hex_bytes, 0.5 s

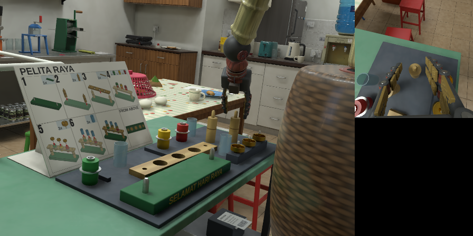R 233 280 1279, 18 81 57, 96 0 -29, 58. Camera 410, 2 25 97, 100 -9 0

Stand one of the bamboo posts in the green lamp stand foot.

6BF8199B07F27F880C8F8
